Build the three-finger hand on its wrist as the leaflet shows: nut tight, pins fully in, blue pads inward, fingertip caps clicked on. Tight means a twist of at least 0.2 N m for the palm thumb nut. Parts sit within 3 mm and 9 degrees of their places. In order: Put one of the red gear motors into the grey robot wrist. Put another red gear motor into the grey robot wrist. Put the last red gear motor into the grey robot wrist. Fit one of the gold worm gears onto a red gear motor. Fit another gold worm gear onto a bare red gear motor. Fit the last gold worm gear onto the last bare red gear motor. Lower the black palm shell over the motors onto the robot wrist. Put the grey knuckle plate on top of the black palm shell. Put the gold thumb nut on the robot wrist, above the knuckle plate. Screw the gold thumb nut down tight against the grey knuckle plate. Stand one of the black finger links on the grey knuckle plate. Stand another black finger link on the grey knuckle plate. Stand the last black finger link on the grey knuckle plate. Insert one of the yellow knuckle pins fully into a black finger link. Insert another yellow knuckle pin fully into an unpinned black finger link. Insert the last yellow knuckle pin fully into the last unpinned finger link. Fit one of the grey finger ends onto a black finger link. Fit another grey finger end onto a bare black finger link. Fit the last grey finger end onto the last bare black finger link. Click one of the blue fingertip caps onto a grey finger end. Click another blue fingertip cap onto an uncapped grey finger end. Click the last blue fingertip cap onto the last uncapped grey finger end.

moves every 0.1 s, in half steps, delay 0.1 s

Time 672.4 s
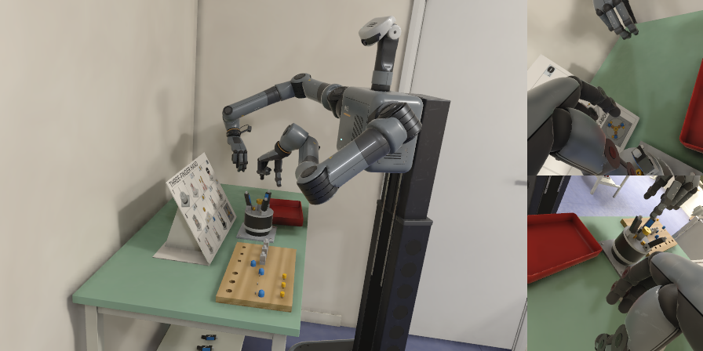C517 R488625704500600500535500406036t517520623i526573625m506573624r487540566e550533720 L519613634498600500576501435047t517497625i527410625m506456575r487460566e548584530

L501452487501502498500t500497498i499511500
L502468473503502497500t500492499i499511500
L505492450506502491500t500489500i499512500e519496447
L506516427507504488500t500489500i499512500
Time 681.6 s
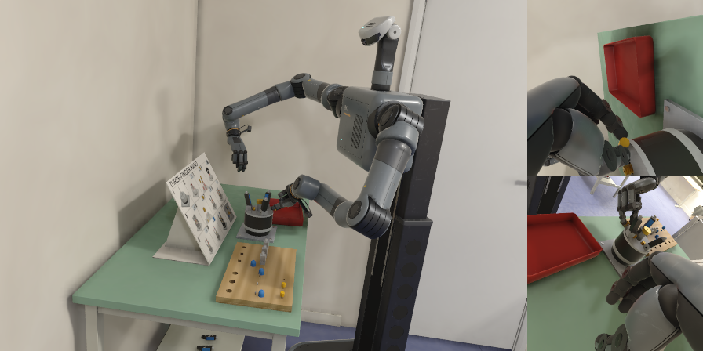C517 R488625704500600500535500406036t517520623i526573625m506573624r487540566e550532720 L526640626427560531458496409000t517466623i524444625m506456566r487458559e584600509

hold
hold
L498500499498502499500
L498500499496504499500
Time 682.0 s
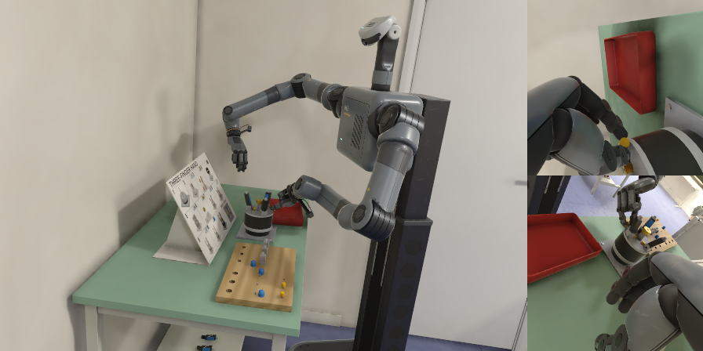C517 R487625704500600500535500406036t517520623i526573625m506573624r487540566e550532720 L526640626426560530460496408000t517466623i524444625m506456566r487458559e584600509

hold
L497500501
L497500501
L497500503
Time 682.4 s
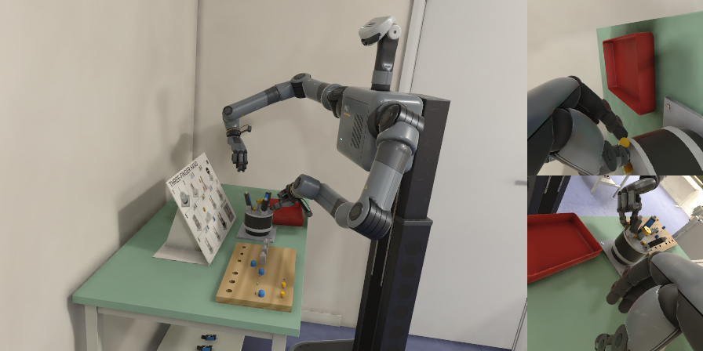C517 R488625704500600500535500406036t517520623i526573625m506573624r487540566e550532720 L526640626427561530458495409000t517466623i524444625m506456566r487458559e582599509

L497500503
hold
L497498501
hold
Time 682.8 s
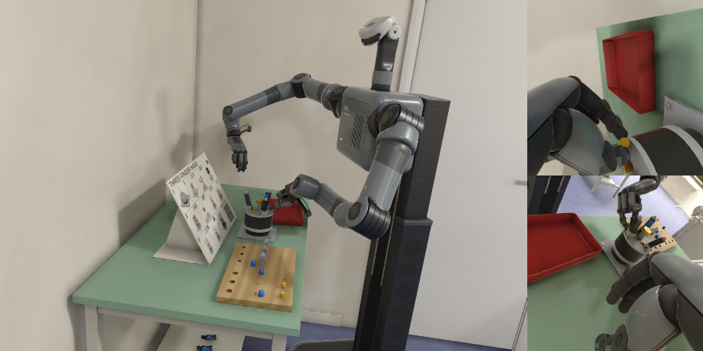C517 R488625704500600500535500406036t517520623i526573625m506573624r487540566e550532720 L525640627427561530458495409000t517466623i524444625m506456566r487458559e582599510

L500500500
hold
hold
hold
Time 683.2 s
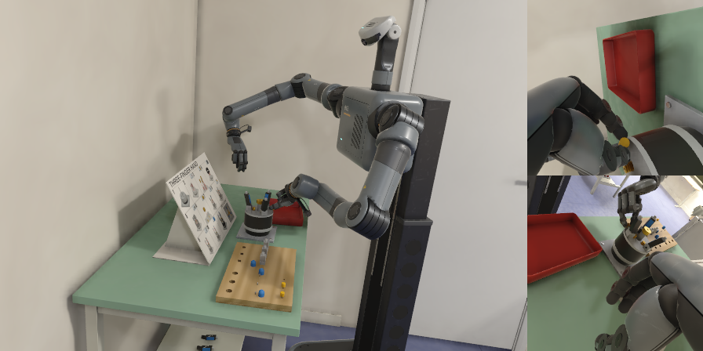C517 R488625704500600500535500406036t517520623i526573625m506573624r487540566e550532720 L525640627427561530458495409000t517466623i524444625m506456566r487458559e581599510

L496498500507502494500
L493498501515502489500
L490500503519500484500
L488500502522500483500
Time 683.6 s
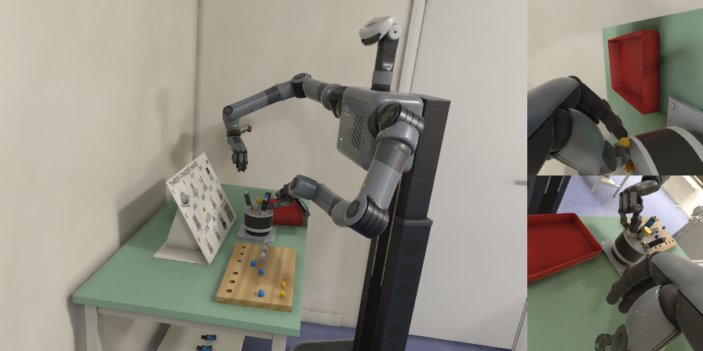C517 R488625704500600500535500406036t517520623i526573625m506573624r487540566e550532720 L524640627430562535458504409000t517466623i524444625m506456566r487458559e580597508

L488500502519500486500
L490500504513500490500
L491500505507500494500
L494498504
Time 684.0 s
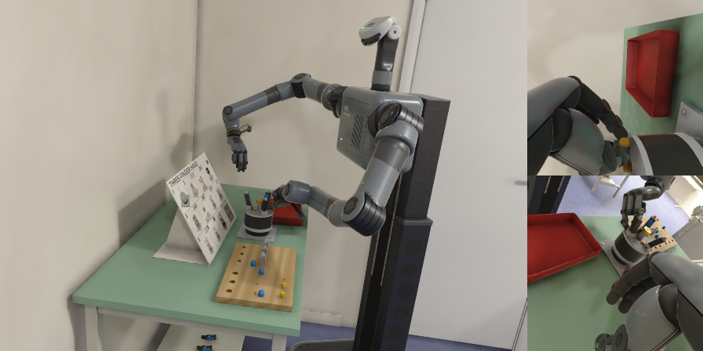C517 R488625704500600500535500406036t517520623i526573625m506573624r487540566e550532720 L522640628436564543459518411000t517466623i524443625m506456566r487458559e577595508

hold
hold
L500500500
hold
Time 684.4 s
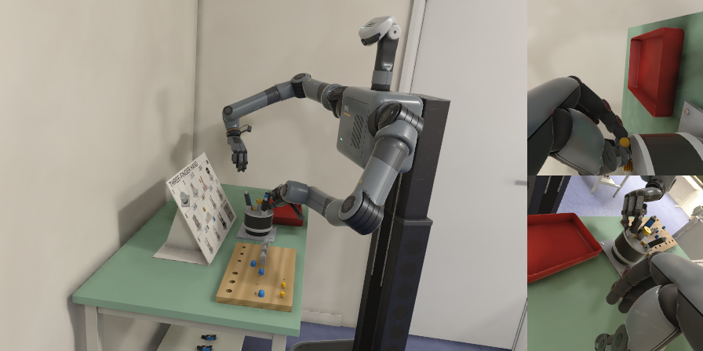C517 R488625704500600500535500406036t517520623i526573625m506573624r487540566e550532720 L521640629436564543459519411000t517466623i524443625m506456566r487458559e576595508

hold
Lt501497499i500502499
Lt501500500i500501500
Lt500501500i500499500
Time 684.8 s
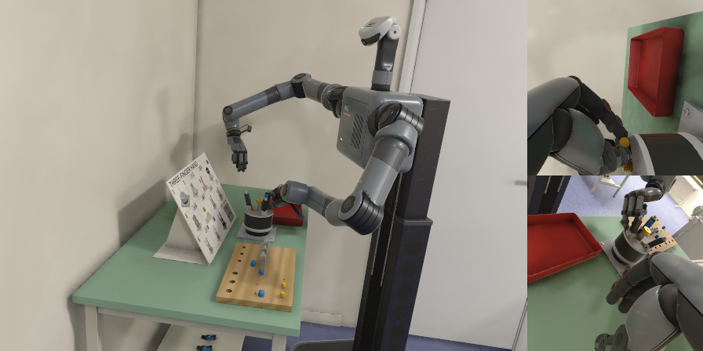C517 R488625704500600500535500406036t517520623i526573625m506573624r487540566e550532720 L521640629436564543459519411000t517466623i524443625m506456566r487458559e576595508

Lt500502500i500499500
Lt500502500i500498500
Lt500503500i500497500
Lt500502500i500496500m500500501r500500501
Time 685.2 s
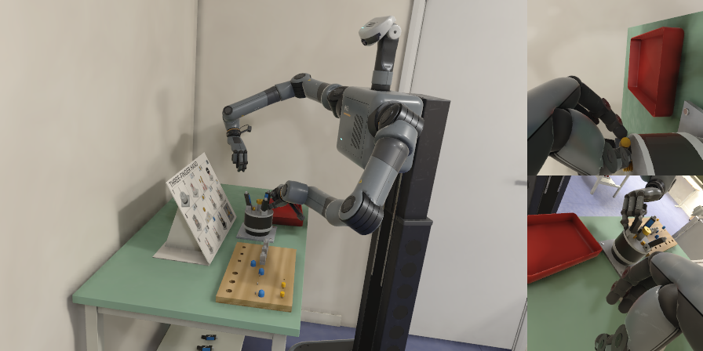C517 R488625704500600500535500406036t517520623i526573625m506573624r487540566e550532720 L521640629436564543459519411004t517469623i525441625m506456566r487458559e576595508

Lm500500504r500501504
Lm500500506r500501505
Lm500500506r500501505
Lm500500504r500501504
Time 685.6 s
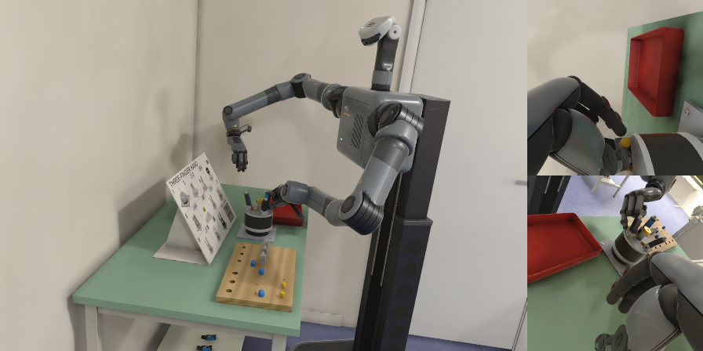C517 R488625704500600500535500406036t517520623i526573625m506573624r487540566e550532720 L521640629436564543459519411006t517470623i525438625m506456572r487459564e576595508

Lm500500503
L501500498
L503500497r500500501
L506500496
L509502495
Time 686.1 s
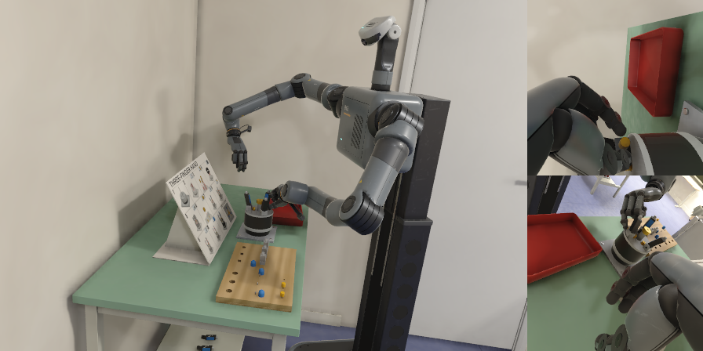C517 R488625704500600500535500406036t517520623i526573625m506573624r487540566e550532720 L522640628436564543459519411006t517470623i525438625m506456575r487460566e577595507

L512502496
L517500496
L517500500
L517500507
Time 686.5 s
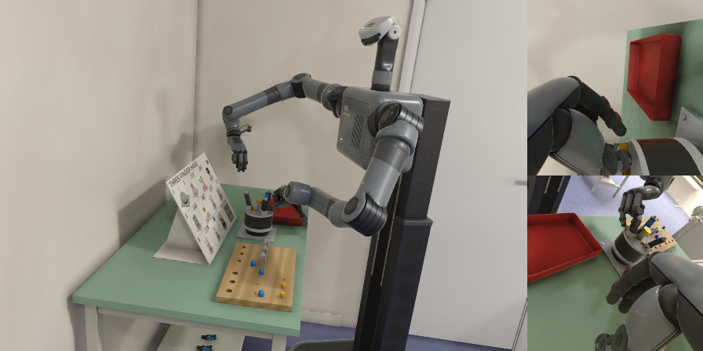C517 R488625704500600500535500406036t517520623i526573625m506573624r487540566e550532720 L524640628436564543459519411006t517470623i525438625m506456575r487460567e579596507

L512500513
L504500512
L499500508
L496498505
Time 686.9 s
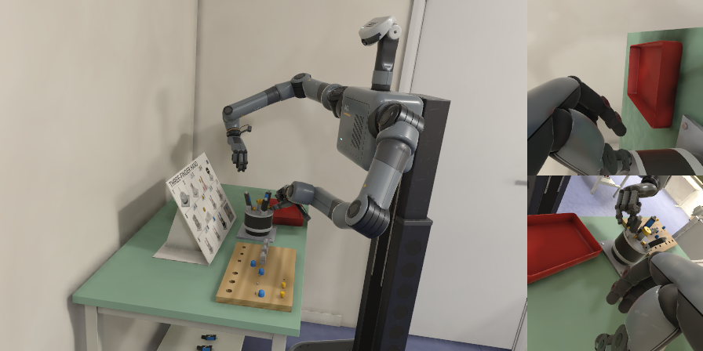C517 R488625704500600500535500406036t517520623i526573625m506573624r487540566e550532720 L526640630436564543459519411006t517470623i525438625m506456575r487460567e580598508

L495498502
L494498504
L494498504t499500500
Lt498500500
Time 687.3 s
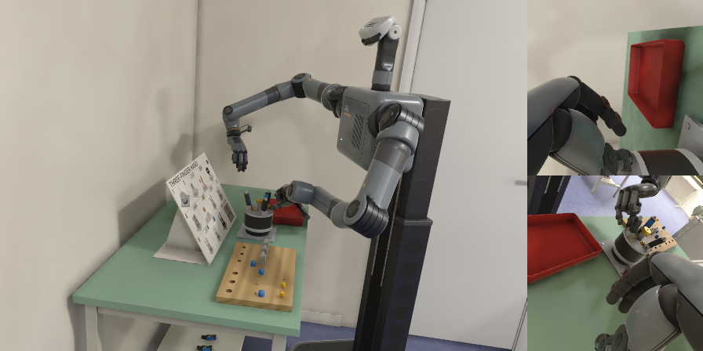C517 R488624704500600500535500406036t517520623i526573625m506573624r487540566e550532720 L526640630436564543459519411007t518470624i525438625m506456575r487460567e580598509

hold
hold
L497500501t497499500
L501500498
L501496496t496499500
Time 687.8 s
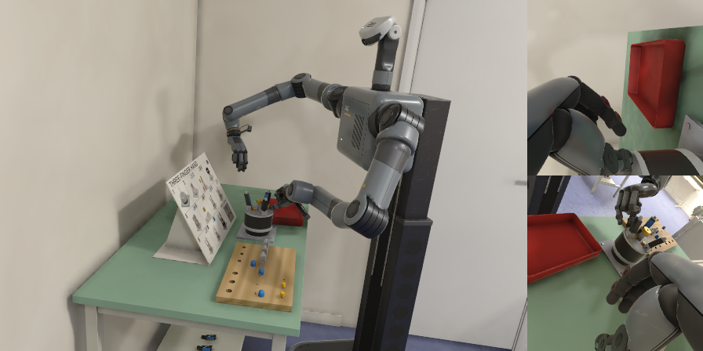C517 R488624704500600500535500406036t517520623i526573625m506573624r487540566e550532720 L526640630436564543459519411006t517470624i525438625m506456575r487460567e580598509

L503492497t497500500
L509482495
L511474494t501500500
L509474493t502500500
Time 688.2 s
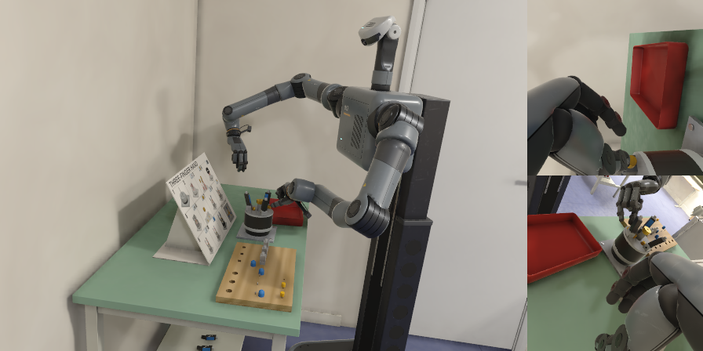C517 R488625704500600500535500406036t517520623i526573625m506573624r487540566e550532720 L527636629436564543459519411006t515470624i525438625m506456575r487460567e581597507

L504482495
L501490498
L500496500
hold
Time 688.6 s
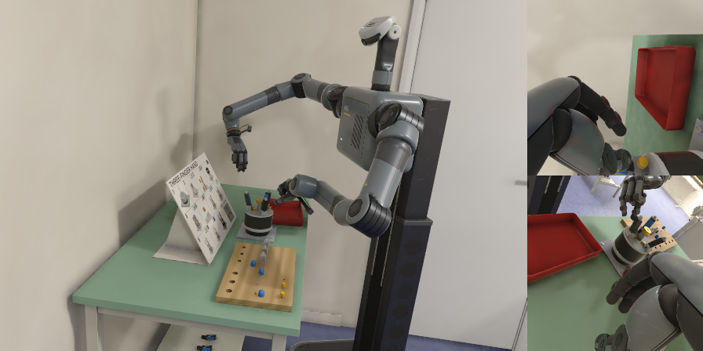C517 R488625704500600500535500406036t517520623i526573625m506573624r487540566e550532720 L528634629436564543459519411006t516470624i525438625m506456575r487460567e581596506

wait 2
Rt500499501i500502501
Rt500492502i501510502m500492497
Rt500481502i502521502m500476478
Rt500473499i502526499m500474463
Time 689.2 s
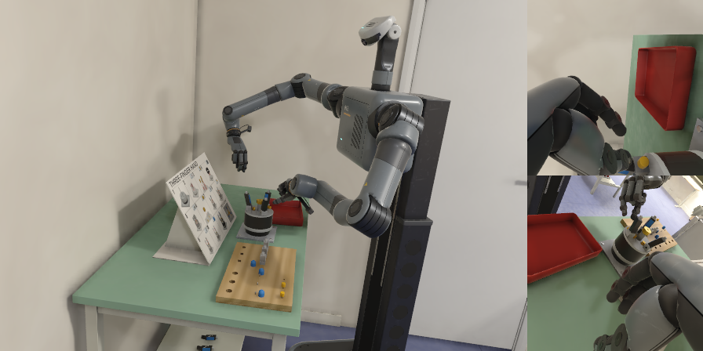C517 R488625704500600500535500406044t517512625i527584627m506561618r487540566e550532720 L528634629436564543459519411006t517470624i525438625m506456575r487460567e581596506

Rt500476497i502522497m500482459
Rm500493476
Rt500493498m500499488
Rm500500495
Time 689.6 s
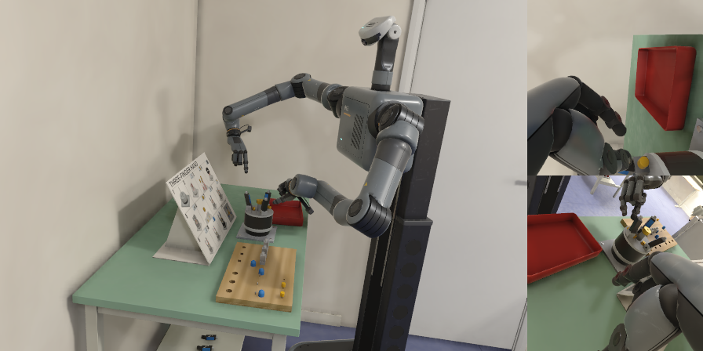C517 R488625704500600500535500406068t517488622i529603624m506543578r487540566e550532720 L528634629436564543459519411006t517470624i525438625m506456575r487460567e581596506

hold
R500496500t500505502i499495501 L500496500
R500490500t500511502i499489501 L500490500
R500480500i499490500 L501478498
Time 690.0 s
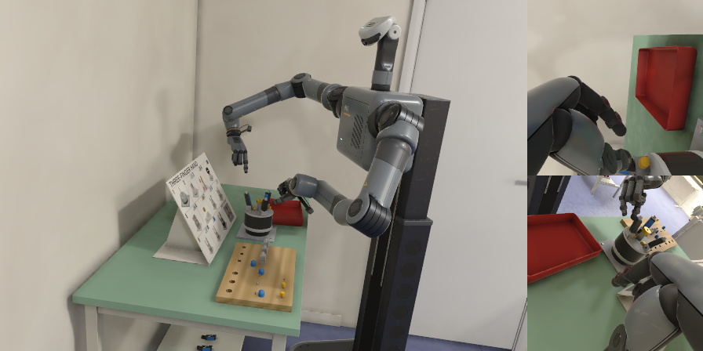C517 R487624704500600500535500406061t517492623i528597626m506544575r487540566e550532720 L528633629436564543459519411006t517470624i525438625m506456575r487460567e580596506

R500468500t500511500i499493499 L500464496
R502460490t500510500i499493499 L497450490499498497500
R506460479t500510500i499490500 L495434481496496494500
R510468459499498504500t500511500i499489500 L490426466493496491500
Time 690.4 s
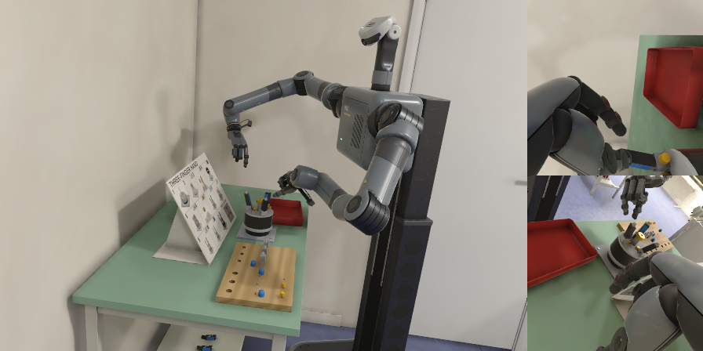C517 R488616702500600500535500406042t517506624i527586625m506544575r487540566e553529721 L528622627437566541460519410006t517470624i525438625m506456575r487460567e577592503

R514482437496496505500t500510500i499489500 L484432448491494486500
R521494416496496505500t500509500i499489500 L480446432490492483500
R525502400495496507500t500508500i499487500 L475464417490492483500
R527506395493496506500t500507500i499494500e504490500 L473482405490492483500
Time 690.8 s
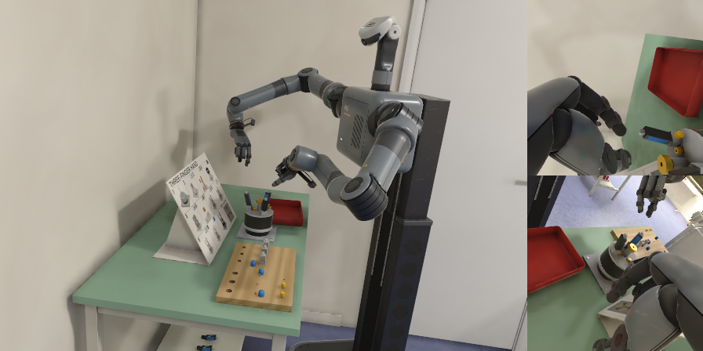C517 R492614685495600498538500408024t517517624i526571625m506544575r487540566e557526722 L524610612443575533467516407006t517470624i525438625m506456575r487460567e573575491

R528508393493496506500t500508500i500495500e499492497 L472494398490492483500
R528508393493496508500t500501499i499494499 L469498395488492480500
R527508395493496508500t501511497i499485495m500500498r500501498 L467500394488492480500e520388465
R526508396493496506500t500504500i500499500m500500499r500501500 L467500394490492481500e530406473
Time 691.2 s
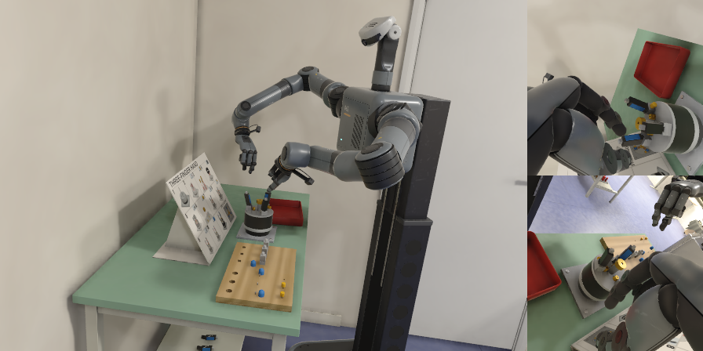C517 R498616662491599493541497409012t517524623i525561624m506544575r487540566e556525721 L518610590452584524475513404006t517470624i525438625m506456575r487460567e576550481

R526508396493494506500t501507499i500496499 L467500394490492481500e528426483
R527508395493494508500t501513497i499491497m500500497r500500498 L469500395490492481500e526446489
R527506395494496509500t499499500i500503500m500500501r500500501 L469500395490492481500
R527506395494496509500i501509502 L468500392491492479500
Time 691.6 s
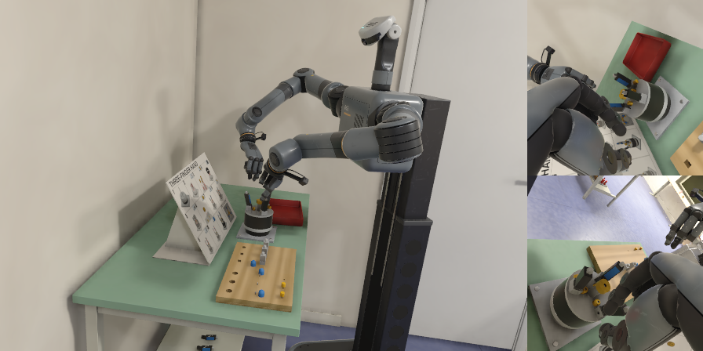C517 R503618639486598489545496411000t518535621i524554622m506544573r487541565e550527719 L512609567462591516483510402006t517470624i525438625m506456575r487460567e583538478

R527508395493496508500t499492502 L468502392491492479500
R525510394493496508500 L467500394491492479500
R525510396493496506500 L468502392491492479500
R525508396493496506500e445522461 L467504394493492480500
